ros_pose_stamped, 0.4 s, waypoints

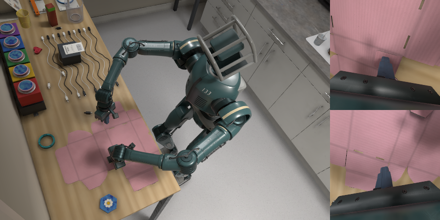R 547 -116 69, -3 12 -99, 84 53 4, 0. L 580 85 21, 1 -27 -96, -2 96 -27, 0. Base. Camera 801 602 1415, -36 -42 -83, -89 43 17
right_pose: {position: {x: 0.5475, y: -0.1163, z: 0.0695}, orientation: {x: -0.481, y: -0.875, z: -0.044, w: 0.041}}
right_gripper: {position: 0.0000}
left_pose: {position: {x: 0.5798, y: 0.0849, z: 0.0206}, orientation: {x: -0.011, y: 0.991, z: -0.134, w: 0.004}}
left_gripper: {position: 0.0000}
base: {forward: 0.0000, left: 0.0000, turn_left: 0.000}

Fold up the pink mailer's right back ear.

right_pose: {position: {x: 0.5779, y: -0.1705, z: 0.0537}, orientation: {x: -0.146, y: -0.989, z: -0.017, w: 0.014}}
left_pose: {position: {x: 0.5799, y: 0.0850, z: 0.0158}, orientation: {x: -0.011, y: 0.991, z: -0.133, w: 0.004}}
left_gripper: {position: 0.0011}
base: {forward: 0.0000, left: -0.0002, turn_left: 0.000}
